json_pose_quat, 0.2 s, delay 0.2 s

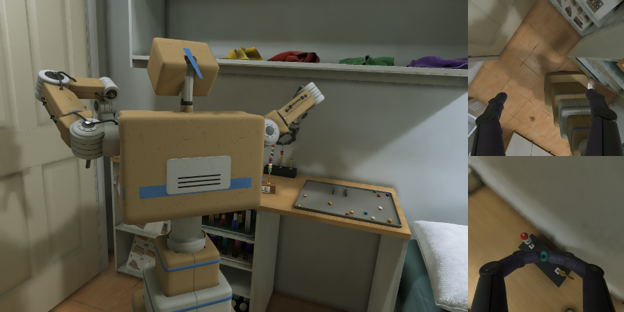R 475 -661 166, 57 -4 -82, -7 -100 0, 9, tips 0 -16 130, 0 9 130. L 409 216 137, 0 0 -100, 0 -100 0, 126, tips 0 75 146, 0 -74 147. Base. Camera -936 276 521, 88 -41 -25, -41 -91 5
{"right": {"position": [0.475, -0.661, 0.166], "rotation": [0.009, 0.955, -0.032, 0.296], "gripper": 0.009, "thumb": [0.000, -0.016, 0.130], "index": [0.000, 0.009, 0.130]}, "left": {"position": [0.409, 0.216, 0.137], "rotation": [0.000, -1.000, 0.000, 0.001], "gripper": 0.126, "thumb": [0.000, 0.075, 0.146], "index": [0.000, -0.074, 0.147]}, "base": [0.000, 0.000, 0.000]}

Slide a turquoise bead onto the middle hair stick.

{"right": {"position": [0.474, -0.661, 0.147], "gripper": 0.000, "thumb": [0.000, -0.012, 0.127], "index": [0.000, 0.001, 0.126]}}
